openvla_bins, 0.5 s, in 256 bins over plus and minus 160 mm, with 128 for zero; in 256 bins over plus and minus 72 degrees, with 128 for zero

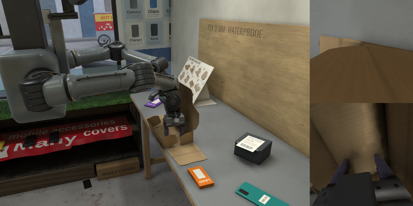R 99 174 1210, 3 93 37, 97 -12 21, 69. L 79 59 1343, 20 89 42, 34 33 -88, 0. Base. Camera 637, -3 -93 -37

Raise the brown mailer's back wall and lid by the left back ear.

115 80 74 129 137 132 0 128 128 128 128 128 128 0 128 128 128
